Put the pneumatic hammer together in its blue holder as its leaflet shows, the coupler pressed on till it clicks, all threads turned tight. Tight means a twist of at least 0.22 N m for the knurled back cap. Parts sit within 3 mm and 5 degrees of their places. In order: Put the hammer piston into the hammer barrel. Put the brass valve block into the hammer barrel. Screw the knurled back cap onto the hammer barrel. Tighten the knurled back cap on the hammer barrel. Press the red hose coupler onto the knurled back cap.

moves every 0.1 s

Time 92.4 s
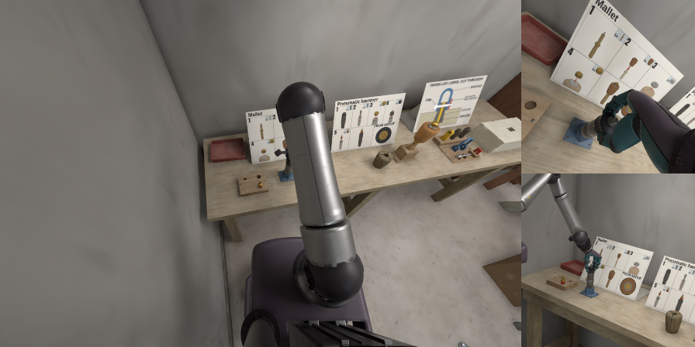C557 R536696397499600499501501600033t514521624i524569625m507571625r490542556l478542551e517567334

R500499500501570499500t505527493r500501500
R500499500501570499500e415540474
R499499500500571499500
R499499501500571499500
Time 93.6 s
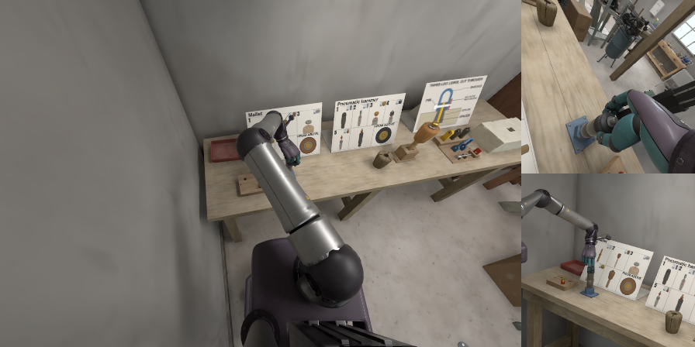C557 R537696396501600501574500433033t516522624i524569625m507571625r490543556l478542551e498602339

R501499500499549501500t500501500i500499500m500499500
Rt500498500i500502500m500502500
R501499500500503501500t500496500i500504500m500504500
R501499499500479500500t500494500i500507500m500507500r500499502l500499501
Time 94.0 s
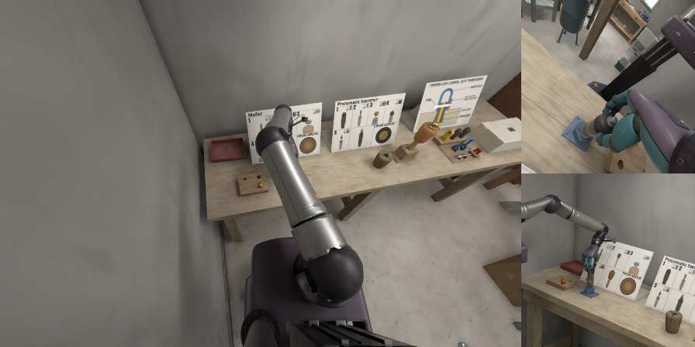C557 R536696396500600499532499405039t516519625i524572626m506573625r490543556l478542551e508606344

R501499500501456500500t500495500i499507500r500497503l501498503
R500499500501441500500t499498500i499504500m500502500r500498506l501498506
R500499500500432500500t499501500i500501500r500500504
R501498499500429499500r500500503
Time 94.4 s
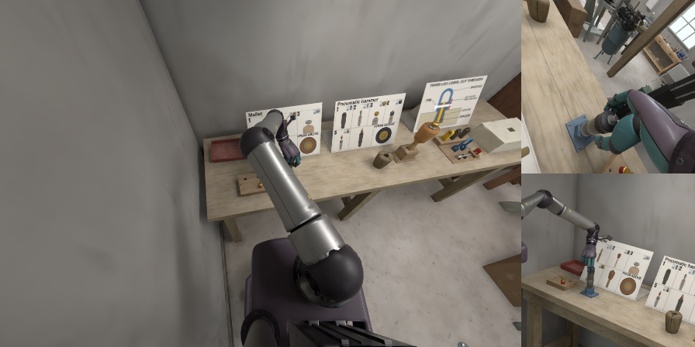C557 R537696397499600500570501429049t515515625i523579626m506578625r490541561l479540555e495600338

R501498499500428499500i500499500r500500502l500500502
R501498499500427499500r500500502
R501498499500427499500r500500502l500500502
R500498499500427499500r500500502
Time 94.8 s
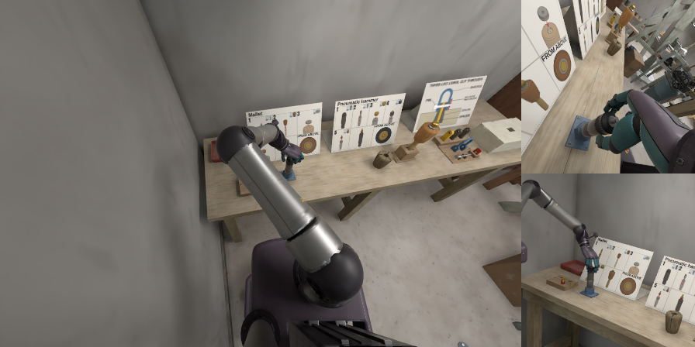C557 R537696397499600500599501510047t515516625i524578626m506578625r490541564l479540558e485589327

R500498499501427499500
R499499499501428500500r500499501l500499501
R500499498501428500500
R499499498501428500500
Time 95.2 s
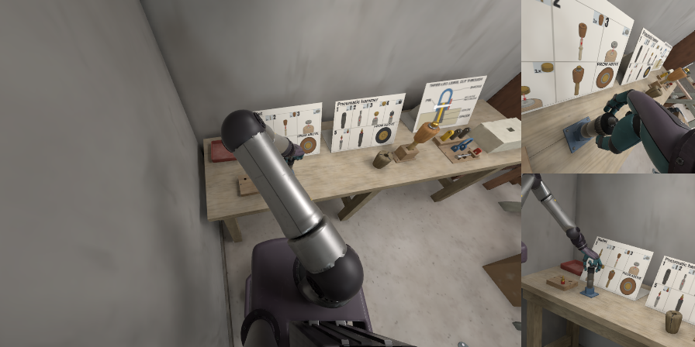C557 R537696397500600499570501572047t515516625i523578626m506578625r490540566l479539560e493576328

R499498498501429501500e591467525
R498498498501431501500
R498497498501435502500
R498497499501438502500e579495513
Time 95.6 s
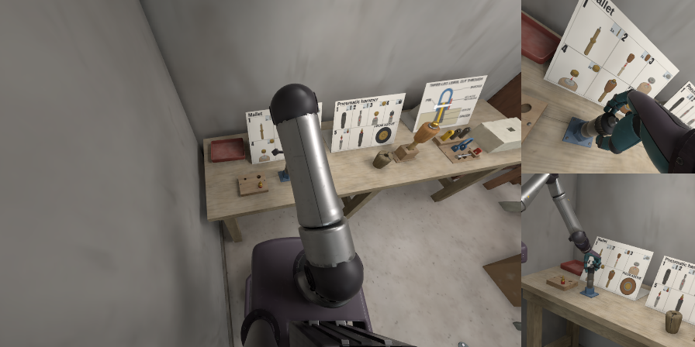C557 R536697397502600499491501600047t515516625i523578626m506578625r490540566l478539560e521567335

R500497500501437502500e552508513
R501498499501433502500
R502499497499430501500
R503500495498429500500
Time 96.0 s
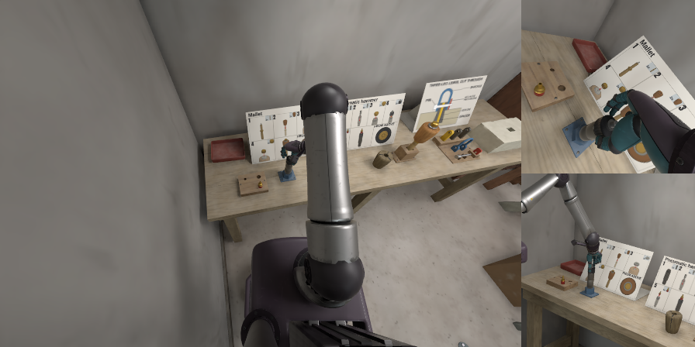C557 R535696398500600502434499575048t515515625i523578626m506578625r490540566l478539560e535570339

R504500495498428500500t499502499
R504500495499428500500
R503500496499428500500
R503500497499428500500
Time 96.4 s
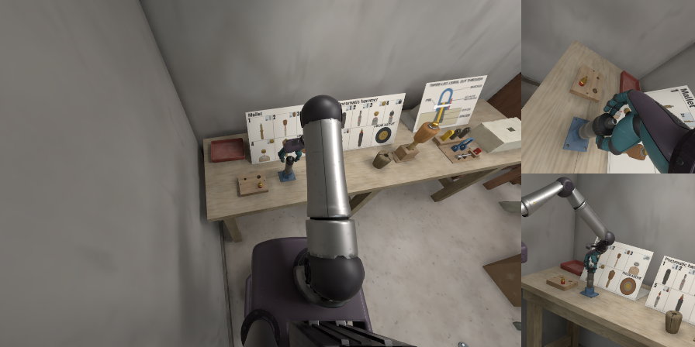C557 R536696397500600501400500496047t515516624i523578626m506578625r490540566l478539560e536582345

R503500498499428500500
R503500498499429500500t500503500i500496499m500497500
R502499499499440500500t500504501i500495500m500496501
R502499499499455499500t500504500i500495500m500496500
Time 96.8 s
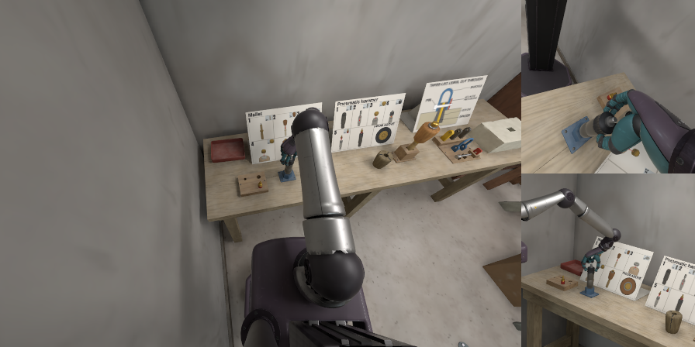C557 R536696396499600501431500427042t515518624i523574625m506575625r490540566l478539560e533596348

R501499499499473499500t500504500i500496500m500495500
Rt500499500i500495500m500494500
Ri501500500
Rt500503500i500499500m500499500
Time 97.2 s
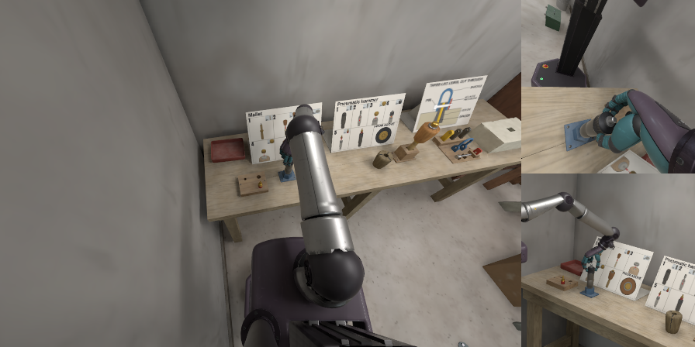C557 R536696396500600500450500413038t515518625i524571626m506570626r490540566l478539560e530600349

Rt501515497i499495499m500497498r500501498l501501498
Rt501520496i499491498m500492497r500500497
Rm500491497l501500497
R501499498500501500500i499489498m500490497r500500497l501500497
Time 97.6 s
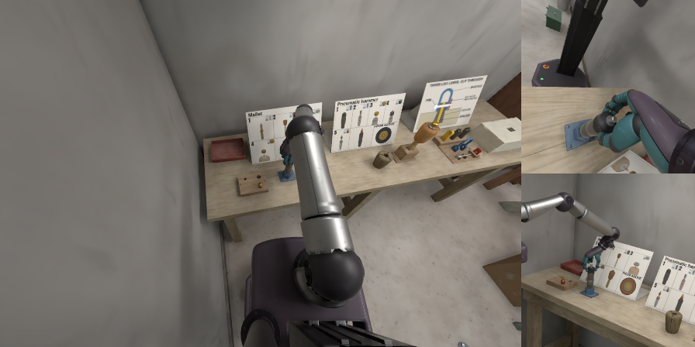C557 R536696396500600500450500413034t515521624i524571625m507570625r491540563l479539557e530600349

R501499498500508500500r500500497
R501499499500518500500t502518496r500500497l500500498
R501499499501535500500m499491497r500500497l500500498
R500499499501552500500e517471495
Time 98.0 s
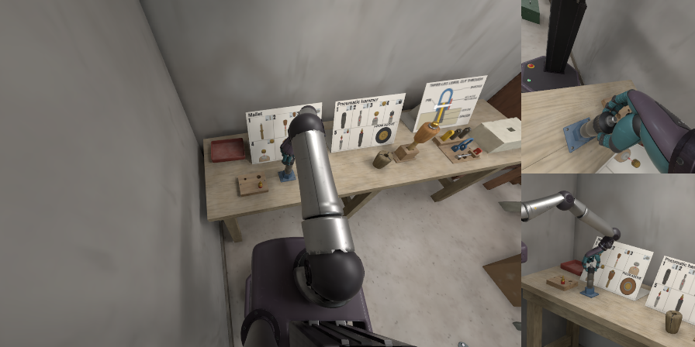C557 R536696396501600500432500427034t514521624i524570626m506570625r491540559l479539554e532598348

R500499498501564501500t503521495i498489497m499490496r499501498l500501498
R500499498500569501500t503520496i499490498m500490497r499501498l500501498
R500499498500571501500t503522494i499489497
R500499499500571500500t504525493i499488497m500489496r500501499l500501498
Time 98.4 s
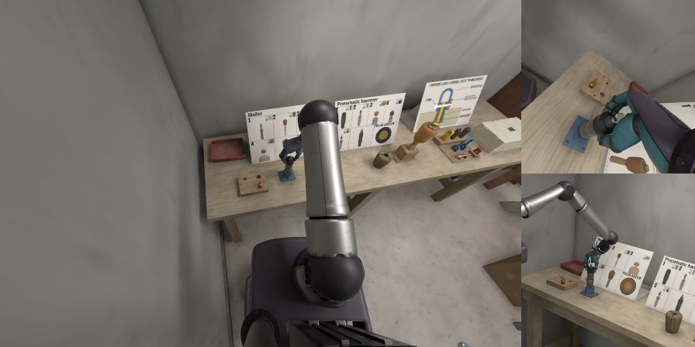C557 R536696396500600500400500495034t514521624i524570625m506569625r490541557l479541552e536585345

R500499499500572500500t504526493i498487497m499488496
R499499499500572500500r500502499l500501499
R499499499501572500500
R500499499501571500500e495467482
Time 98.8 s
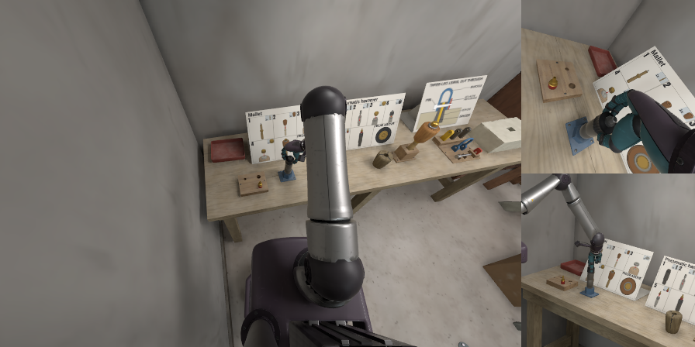C557 R536696397500600500427500568033t514521624i524570626m506569625r490543556l478542551e535572340

R500500497500568500500e478476485
R500500496499564500500e450489487
R500500496499563500500e424500486
R500499498500565499500e409511482
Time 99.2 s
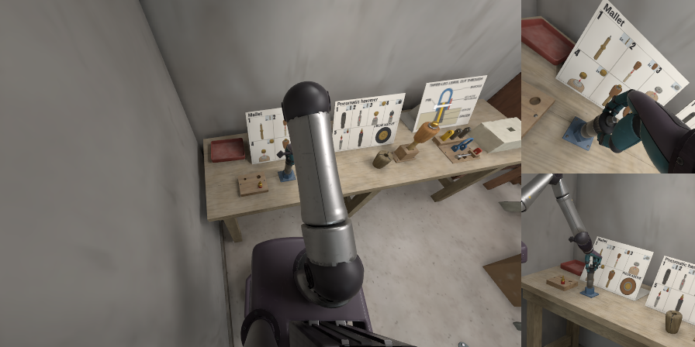C557 R536696397499600499491501600033t514521624i524570626m506569625r490543556l478542551e523567336

R500499499501568499500
R499499499501570499500
R498499500501571499500
R498499500500571499500e433544478
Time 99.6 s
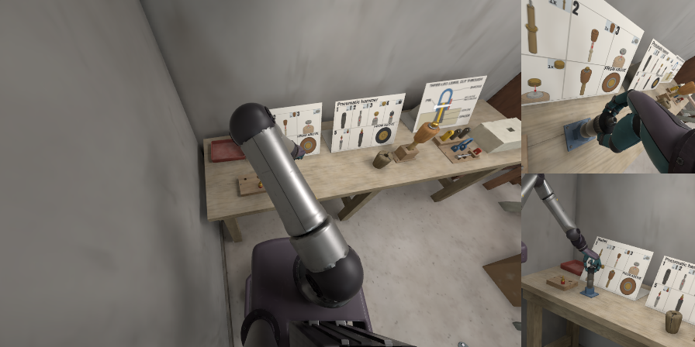C557 R538697397500600500564500577033t515521624i524570626m506569625r490543556l478542551e496574328

R497499500500571499500
R498499500500571499500
R498499500500571499500
R498499500500571499500
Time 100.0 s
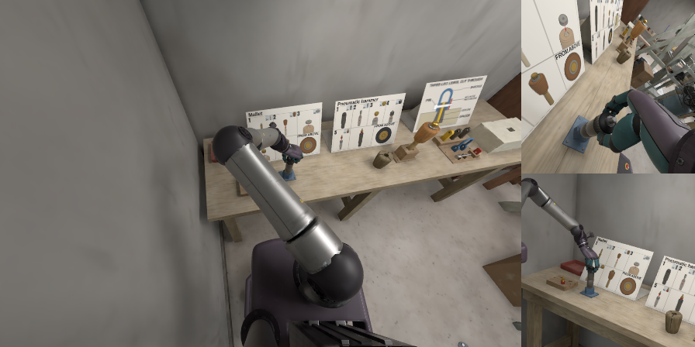C557 R538696397500600500599500517033t515521624i524570626m506569625r490543556l478542551e484588326

R498499500500571500500
R499499500500571500500
R499499500500571500500
R500499500499571500500
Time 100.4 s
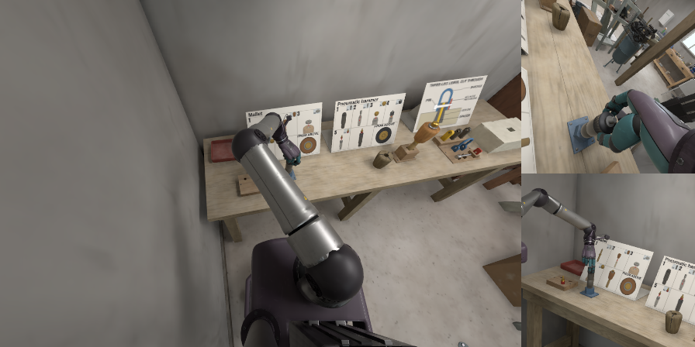C557 R537696396501600501575500433033t515521624i524570626m506569625r490543556l478542551e493600336

R500499499499564501500t502515497i499493498m500494498
R501499499499550501500t500501500i500499500m500499500
R501499499500532501500t500498500i500502500m500502500
R501499500500517501500t500496500i500504500m500504500
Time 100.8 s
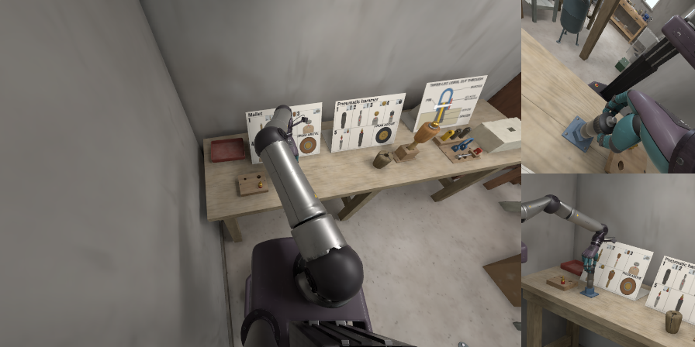C557 R537696396501600500529500404038t514519624i524572626m506571626r490543556l478542551e507606344

Rt501494500i500508500m500508500r500499502l500499501
Rt501495500i500506500m500507500l500499504
Rt501499500i500503500m501504500r500498506l500499503
Rr500499504l501499505
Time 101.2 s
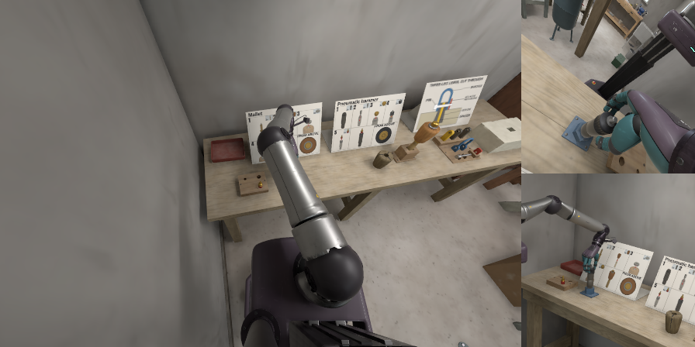C557 R537696396500600500526500403049t515514624i524578626m506578626r490541559l478541554e509607345

R500499499500499500500l500500503
R501499499500491500500t500501500r500500502l500500503
R501499499500480500500r500500502
R501500499500462500500r500500502
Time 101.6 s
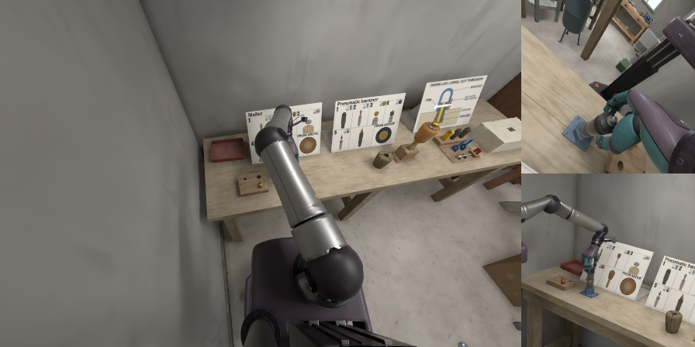C557 R537696396500600500538500407047t515516624i524578626m507578626r490541563l478540558e508606344

R501500499500447500500r500500502l501500501
R500499499500436500500r500500502
R500498499500431500500r500500502
R500498499500428499500l500499501
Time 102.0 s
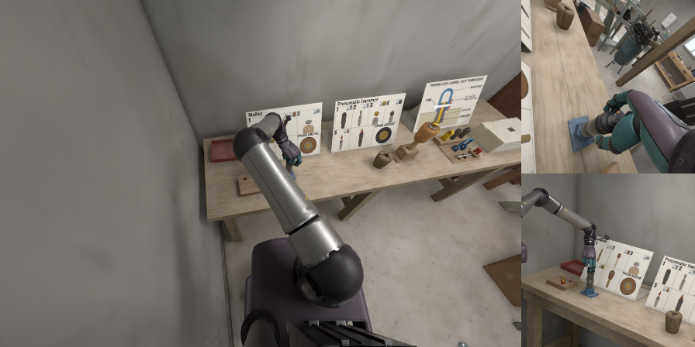C557 R537697397499600500588501452047t515516624i524578626m507578626r490541566l479540559e493599336

R500499499501428499500
R500499499501428499500
R500499498501428499500
R500499498500428499500
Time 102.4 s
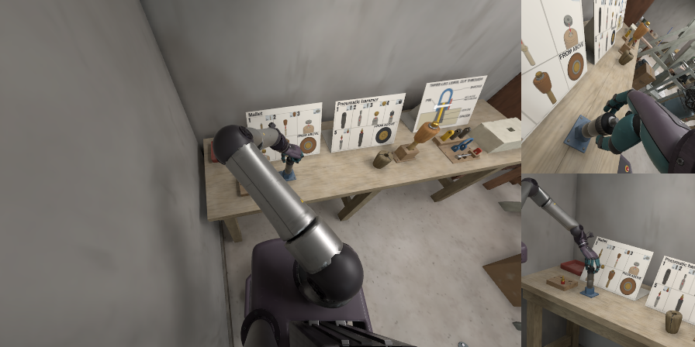C557 R537697397499600500595501530047t515516624i524578626m507578626r490541566l478539559e484588326

R500499498500428499500
R499499498501428500500
R499499498501428500500
R499499498501429501500e585463526
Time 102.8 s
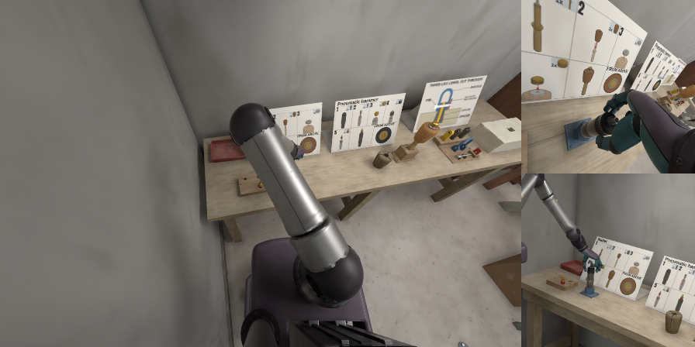C557 R537697397501600499545501589047t515516624i524578626m507578626r490541566l478539559e496574328

R499498498501430501500
R499498498501433502500e599480521
R499497498501437502500
R499497499501439502500e563503513
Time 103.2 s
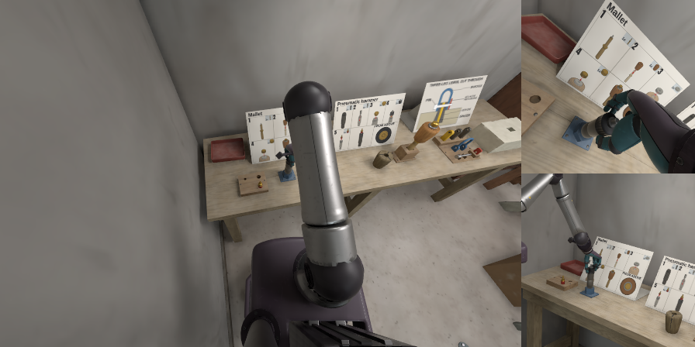C557 R536697397502600500473500596047t515516624i524578626m507578626r490541566l478539559e524567336

R500498499500436502500e539515514
R501499498499432501500
R502501496498430501500
R504501495498429500500
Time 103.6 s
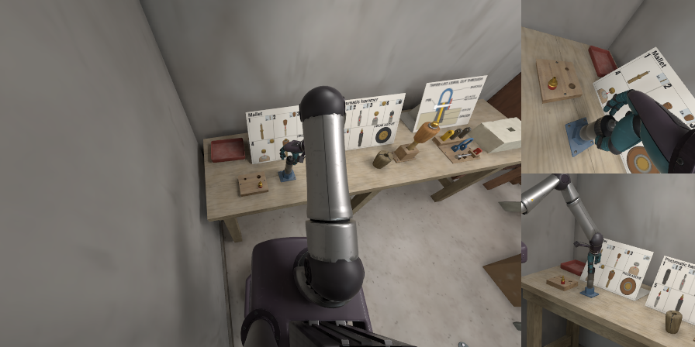C557 R535697397500600501415500553049t516514625i524578626m507578626r490541566l478539559e534572340

R505500496499429500500t499502500
R504500496499428500500
R504500497499428500500t499502500
R503500498499428500500
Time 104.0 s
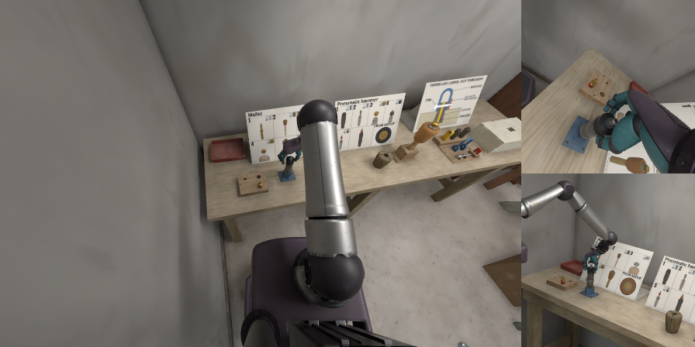C557 R536697396500600501403500475047t515516625i524578626m507578626r490541566l478539559e535585345

R503500499499429500500
R502499499499435500500i500494500m500494500
R502499499499449499500
R501499499499465499500i500494500m500494500
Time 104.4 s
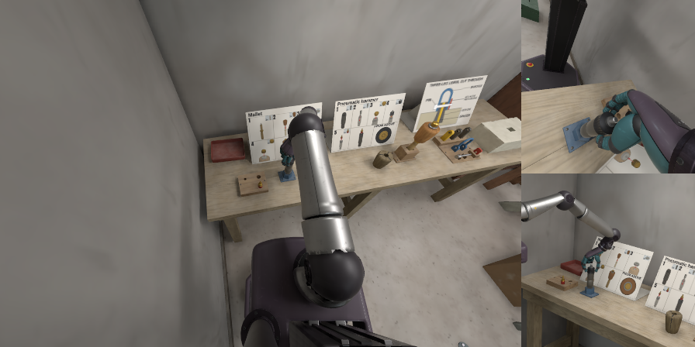C557 R537697396500600501441500419041t515516625i524573626m507573626r490541566l478539559e532598348

Ri500494500m500494500
R501499499499495500500i500494500m500494500
R501499499500510500500t501503499i500497499m500498499
R501500499500526500500t502518497i499492498m499493497r500500498l501500499
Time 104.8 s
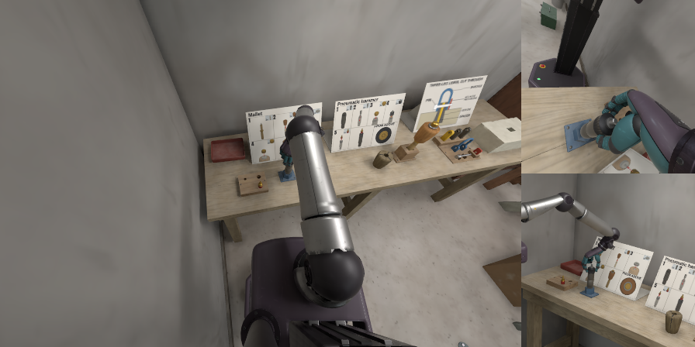C557 R537697396500600500444500417037t515517624i524569626m507569625r490541566l478539559e530600349

R501500499500544500500t503535490i498484495m499486494r500500497l501500497e517477496
R500499499500559500500t505544483i497478492m499480491
R500499499500568500500t505541484r500500497l501500497
R500499499500571500500t506542483i496475491m499477490r500500497
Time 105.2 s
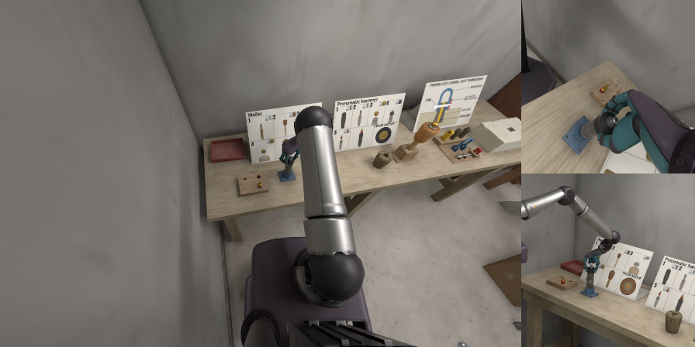C557 R536697396500600500406500466032t514521624i525568625m506568625r490540562l479539556e535591347

R500499499501572500500l500500498
R500499499501572500500r500500497l500500498
R500499499501572500500
R500499499501571501500t506544482m501479491r500501497l500501498
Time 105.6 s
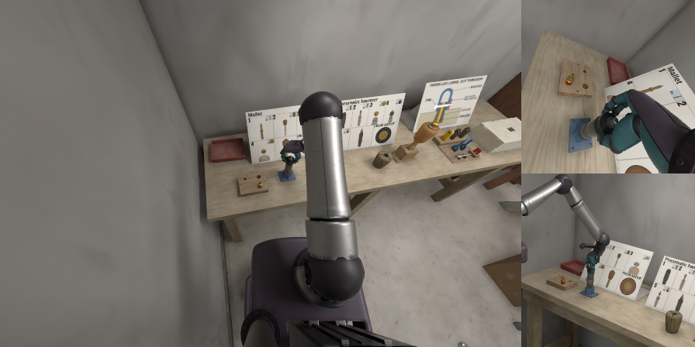C557 R536697397500600500410500544032t514520624i525567625m504567625r490540559l479539554e535577343

R500498499500569501500
R500499499500567500500
R500500497499564500500i495477492r499501498l500501499e459486487
R500499497500563500500e434496486
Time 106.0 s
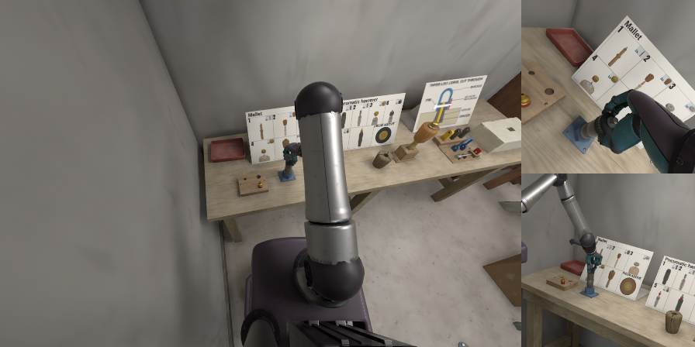C557 R536697397499600499465500594032t513521624i524568625m505568625r490542557l478541552e530568338

R500499498500564499500
R500499499500567499500t507543482m500478490r500502499l500501499
R500499499500570499500
R500499499501571499500
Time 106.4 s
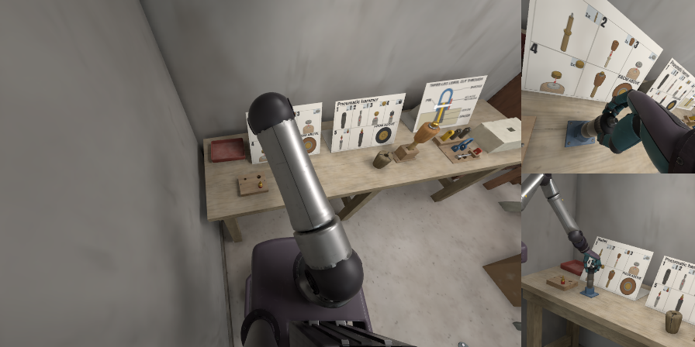C557 R537697397499600499539501592032t515521624i524568626m505567625r490543556l478542551e506570332

R499499499501572499500e425540475
R498499499501571499500
R498499500500571499500
R498499500500571499500
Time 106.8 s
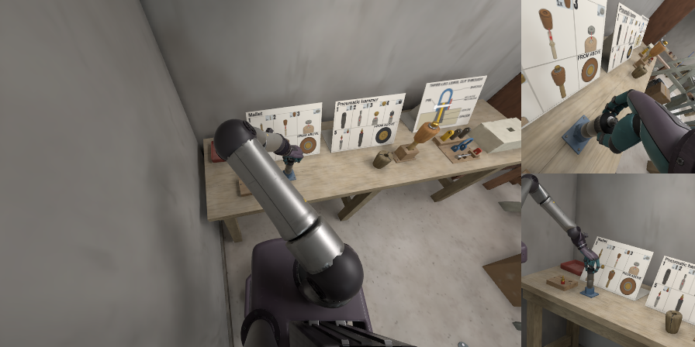C557 R538697397499600500593500536032t515521624i524569626m504567625r490543556l478542551e486583326

R498499500500571499500
R499499500500571500500
R499499499499565500500t505543482i497475490
R499499499499558500500
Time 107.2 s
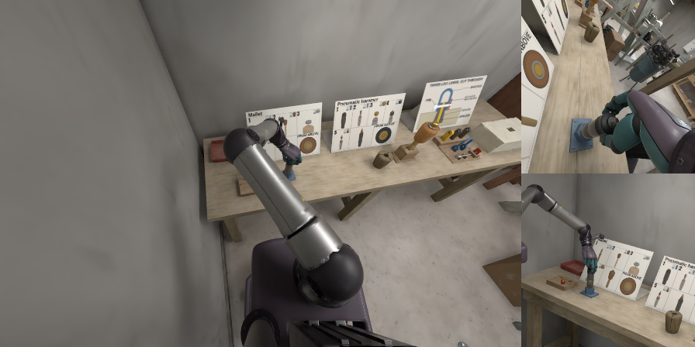C557 R537697397500600501592500461032t508522623i524568625m505569626r490543556l478542551e488596332

R499499498499550500500
R499498497499545501500t515542483i496477492m500475489
R498498497500539501500t519542484
R498498497500533501500t522542483
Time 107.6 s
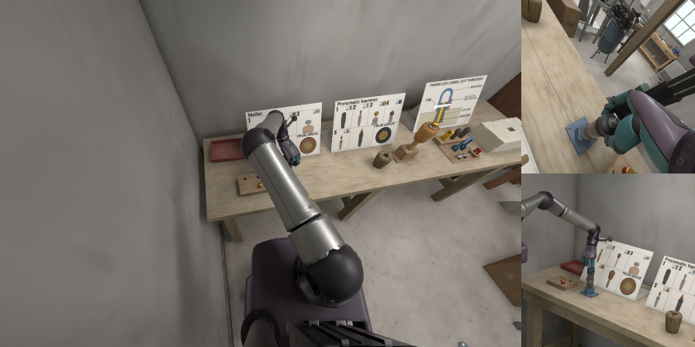C557 R537698396501600500563499422029t500523622i525565625m512569626r490543556l478542551e498603339

R498498498500523501500t525542483
Rt527542482i495478491m493474488
Rt529542482
hold
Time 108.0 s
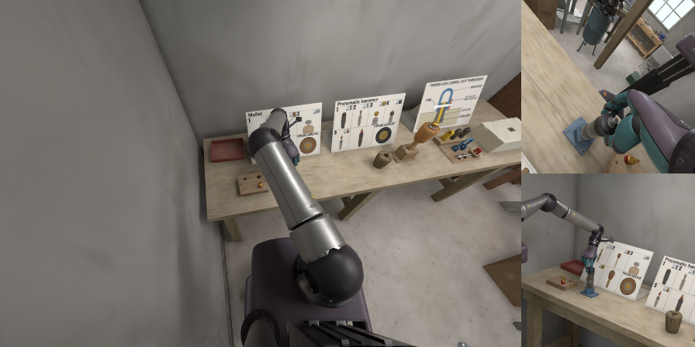C557 R537698396501600499552499414028t502523622i526566625m505567625r490543556l478542551e502605342

Ri494476490m499477489
hold
Rt517527493i496485495m501486494
R499498500501501501500t503505500i499497500m501498500
R499498501501500501500t500498500i500502500m501502500
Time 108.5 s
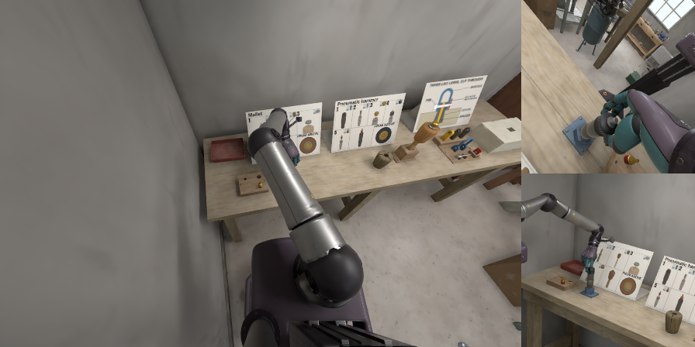C557 R537698396501600499552499414028t501523622i527566625m504567625r490543556l478542551e503605342

Rt500496500i499504500m500503500
R500496500500496501500t501499500i499500500m500500499
R500489500500487501500t510502502i497498500m502499500r500498505l501498504
R501479499500474501500t514511501i496494499m502495499r500497510l501497508
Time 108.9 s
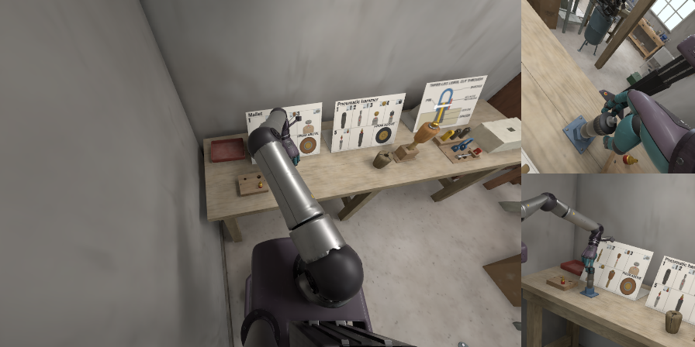C557 R537697396500600499555499417034t504521623i527570626m505570626r490543557l478541552e502604342

R501467500501457500500t512520497i496489497m501491497r500498506l501498505
R499461498501446500500t505527493i497484496m500487495r500500499l500501500
R493462494500441499500t500523494i498486497m500491497r500500497l501501498
R485473489500439499500t501489503i501506502m500506502r500499503l500500502
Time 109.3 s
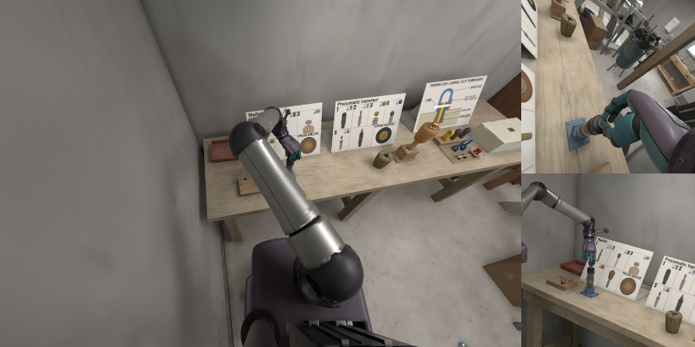C557 R536687396499600501585501447004t514541620i523559623m506560622r490541561l479540556e490590332

R476485485500436499500t502482505r500499505l501498503
R473493483500438499500t502485504
R479498486500456499500i500503500l500500502
R489499491500476499500
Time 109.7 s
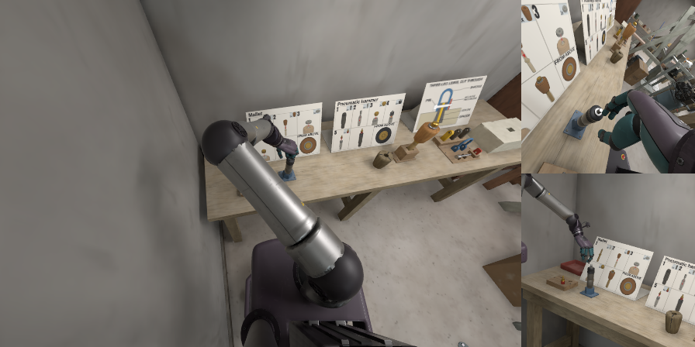C557 R529682392500600500598500518027t515526624i524568626m506569625r490540566l479539559e481576317

hold
hold
hold
hold
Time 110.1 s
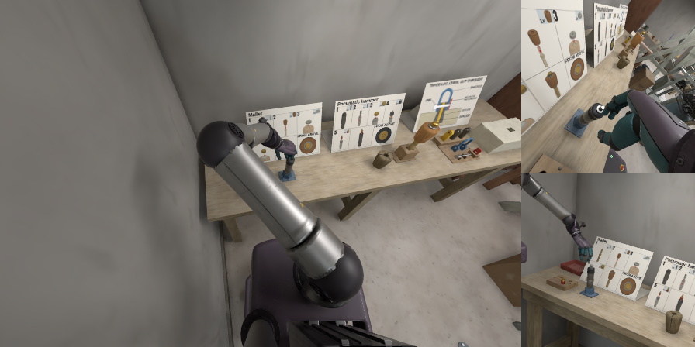C557 R527683391500600500597500526028t515525624i524568625m506569625r490540566l479539560e480575316

R494500495500490500500
R486501490500477500500
R475504484500459500500
R468507480500445500500
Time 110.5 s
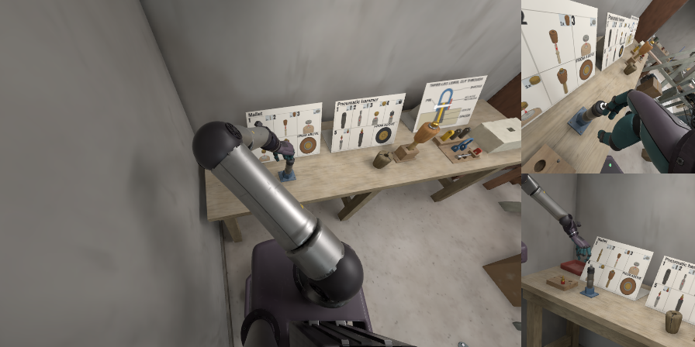C557 R525683390500600500592500539028t515525624i524568625m506569625r490540566l479539560e479572312

R464511478500436501500
R465515478500431501500
R467519480500430501500
R469522481500429501500e524496523
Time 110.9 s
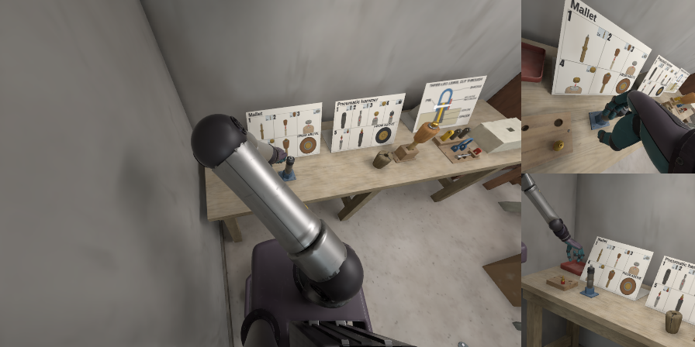C557 R513688383501600499536500593028t515525624i524568625m506569625r490540566l479539560e483565310

R471526482500429501500e524508532
R472531482500430501500
R476536484500433502500
R481538486500439502500
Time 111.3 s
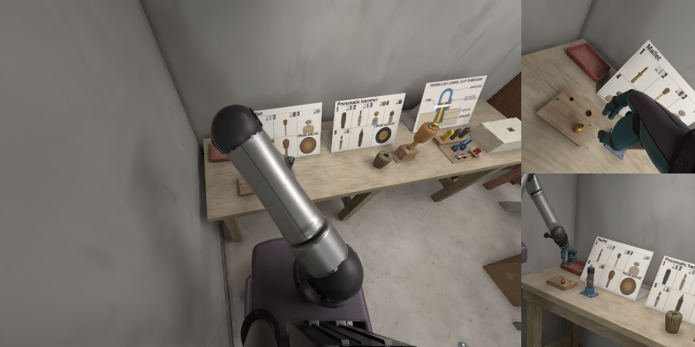C557 R504695378502600500469501595028t515525624i524568625m506569625r490540566l479539560e489569320

R487534490499457502500
R493527493e503528519
R497516496
R499508498
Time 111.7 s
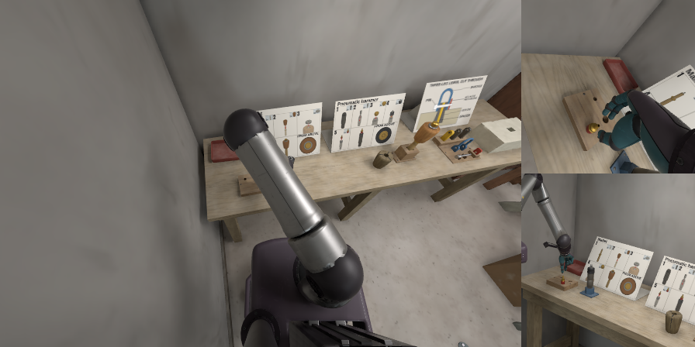C557 R499706375500600499429501571028t515525624i524568625m506569625r490540566l479539560e492578328

hold
hold
hold
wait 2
R501505499
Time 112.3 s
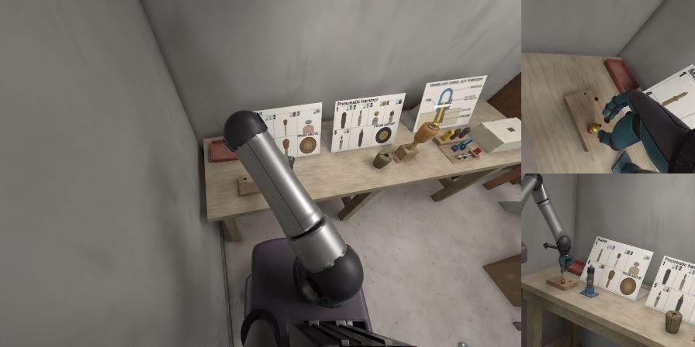C557 R499707375500600499429500571028t515525624i524568625m506569625r490540566l479539560e491579328

R501512500
R501521500
R501527501
R501526500
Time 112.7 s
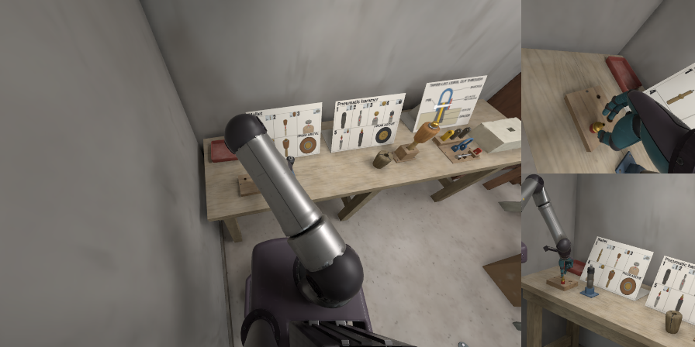C557 R499713375500600499429501571028t515525624i524568625m506569625r490540566l479539560e491584330

R501522500501500500500t500506500i500495500m500495500
R501516499
R501512499t500506500i500495500m500495500
Rt500505500i500495500m500495500
